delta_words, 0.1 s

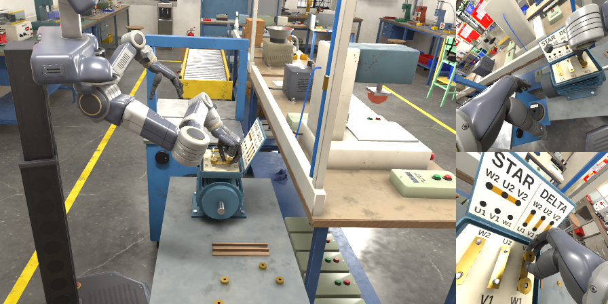R 35 637 1310, -1 100 1, 98 1 -18, 18, tips 14 30 124, 24 63 125, 6 62 125, -11 43 56, -22 42 51. L -219 449 1461, 0 100 0, -93 0 -37, 96, tips 15 12 123, 21 -106 124, 4 -106 125, -13 -107 122, -28 -104 102. Base. Camera 1631, 2 42 91, 100 -5 0

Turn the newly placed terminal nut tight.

R left 1 away 2 cw 5 close 13t500499500i500501500m500501500r500500500l501500501 L away 1 tipaway 0 B500500500
